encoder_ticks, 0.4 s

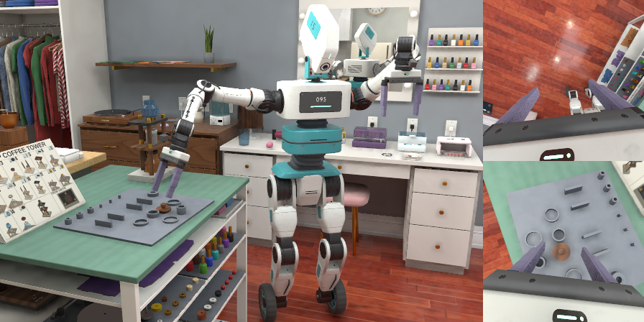R joints -37 107 8 70 91 -50 56, 434 -740 93, 20 -38 -90, -88 -48 1, 94. L joints 139 25 -123 72 -47 97 -144, 497 195 375, 0 0 -100, 0 -100 0, 128. Torso joints 391. Base. Camera 2146 -770 654, -95 19 -25, 20 98 0
1625,3261,2136,2850,3086,1476,2680,94,3624,2335,647,2863,1510,3152,411,128,391,0,0,2048

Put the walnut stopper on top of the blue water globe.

1586,3264,2148,2845,3092,1505,2686,94,3623,2335,647,2862,1510,3153,411,128,391,0,0,2048
